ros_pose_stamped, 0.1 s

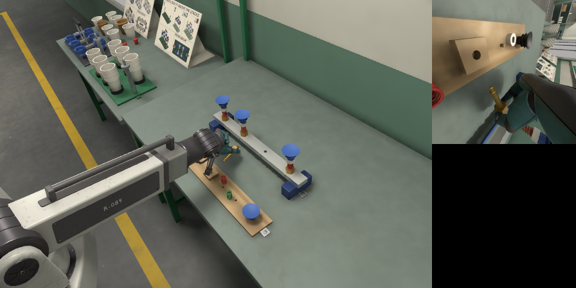R 615 340 40, 77 5 -64, -31 91 -29, 5, tips 15 28 122, 16 64 123, 7 32 71, -8 29 65, -17 31 56. Base. Camera 396 -449 862, 14 71 -69, 94 -32 -13
pose: {position: {x: 0.6152, y: 0.3402, z: 0.0405}, orientation: {x: -0.205, y: 0.882, z: -0.066, w: 0.418}}
gripper: {position: 0.0047}
thumb: {thumb_x: 0.0153, thumb_y: 0.0284, thumb_z: 0.1223}
index: {index_x: 0.0155, index_y: 0.0642, index_z: 0.1225}
middle: {middle_x: 0.0068, middle_y: 0.0320, middle_z: 0.0708}
ring: {ring_x: -0.0080, ring_y: 0.0287, ring_z: 0.0645}
little: {little_x: -0.0171, little_y: 0.0308, little_z: 0.0564}
base: {forward: 0.0000, left: 0.0000, turn_left: 0.000}

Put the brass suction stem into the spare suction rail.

pose: {position: {x: 0.6156, y: 0.3399, z: 0.0409}, orientation: {x: -0.202, y: 0.883, z: -0.064, w: 0.418}}
gripper: {position: 0.0000}
thumb: {thumb_x: 0.0163, thumb_y: 0.0409, thumb_z: 0.1183}
index: {index_x: 0.0164, index_y: 0.0557, index_z: 0.1205}
middle: {middle_x: 0.0068, middle_y: 0.0323, middle_z: 0.0701}
ring: {ring_x: -0.0082, ring_y: 0.0288, ring_z: 0.0631}
little: {little_x: -0.0168, little_y: 0.0310, little_z: 0.0571}
